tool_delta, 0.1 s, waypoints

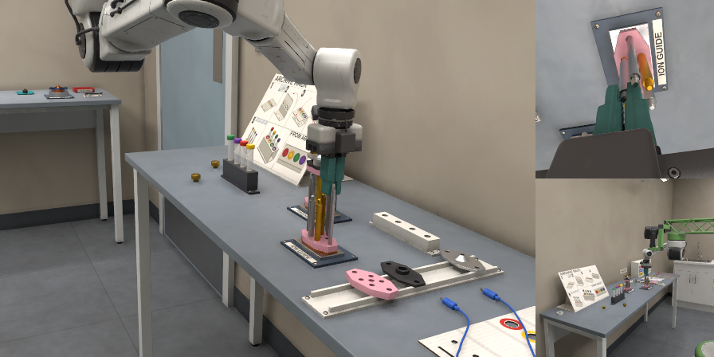R 132 310 1040, 0 100 0, -89 0 -46, 7. Base. Camera 1277, 1 27 96, 100 -3 0

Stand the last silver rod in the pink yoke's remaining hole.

R500500510500500500493 B500500500
